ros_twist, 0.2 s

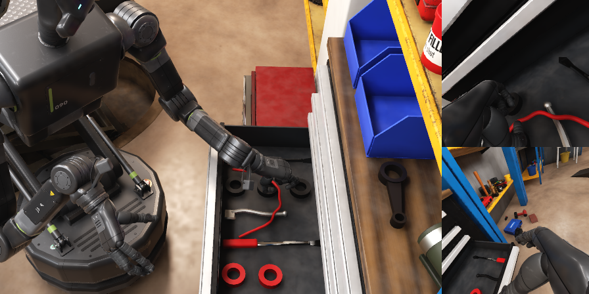R 557 -97 755, 51 61 -60, 71 -70 -10, 96, tips 15 -12 123, 21 106 124, 4 106 125, -13 107 122, -28 104 102. L 536 372 496, 11 14 -98, -60 -78 -18, 17, tips 17 -24 106, 17 -69 108, 6 -44 74, -10 -40 66, -21 -39 60. Camera 1092 -391 1740, -48 45 -75, 68 73 0

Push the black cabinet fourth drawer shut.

right_twist: {linear: {x: 0.000, y: 0.000, z: 0.000}, angular: {x: 0.00, y: 0.00, z: 0.00}}
right_gripper: {position: 0.096}
right_thumb: {thumb_x: 0.000, thumb_y: 0.000, thumb_z: 0.000}
right_index: {index_x: 0.000, index_y: 0.000, index_z: 0.000}
right_middle: {middle_x: 0.000, middle_y: 0.000, middle_z: 0.000}
right_ring: {ring_x: 0.000, ring_y: 0.000, ring_z: 0.000}
right_little: {little_x: 0.000, little_y: 0.000, little_z: 0.000}
left_twist: {linear: {x: -0.017, y: -0.022, z: 0.216}, angular: {x: 0.02, y: -0.05, z: -0.02}}
left_gripper: {position: 0.017}
left_thumb: {thumb_x: 0.000, thumb_y: 0.000, thumb_z: 0.000}
left_index: {index_x: 0.000, index_y: 0.000, index_z: 0.000}
left_middle: {middle_x: 0.000, middle_y: 0.000, middle_z: 0.000}
left_ring: {ring_x: 0.000, ring_y: 0.000, ring_z: 0.000}
left_little: {little_x: 0.000, little_y: 0.000, little_z: 0.000}
